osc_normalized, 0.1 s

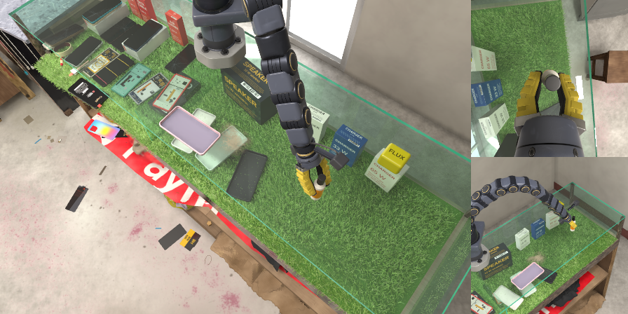R 526 206 1135, 45 28 -85, 52 -85 0, 21. Camera 830 63 1852, -47 -4 -88, 5 100 -8

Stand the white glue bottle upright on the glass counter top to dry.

[0.068, 0.091, -0.002, 0.000, 0.000, 0.000, 0.86]
